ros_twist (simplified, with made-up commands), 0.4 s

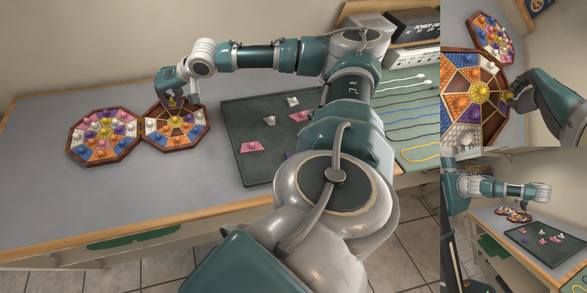R 564 -295 875, 30 -13 -94, 72 68 13, 8, tips 15 33 124, 24 58 125, 6 53 125, -10 43 56, -22 42 51. Base. Head -46 57. Camera 101 -55 1344, 37 -39 -84, -72 -69 0

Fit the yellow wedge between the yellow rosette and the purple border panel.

twist: {linear: {x: 0.002, y: 0.004, z: -0.047}, angular: {x: -0.11, y: -0.01, z: 0.01}}
gripper: {position: 0.000}
thumb: {thumb_x: 0.000, thumb_y: 0.000, thumb_z: 0.000}
index: {index_x: 0.000, index_y: 0.000, index_z: 0.000}
middle: {middle_x: 0.000, middle_y: 0.000, middle_z: 0.000}
ring: {ring_x: 0.000, ring_y: 0.000, ring_z: 0.000}
little: {little_x: 0.000, little_y: 0.000, little_z: 0.000}
cmd_vel: {linear: {x: 0.000, y: 0.000}, angular: {z: 0.000}}
head: {pan: 0.00, tilt: 0.00}
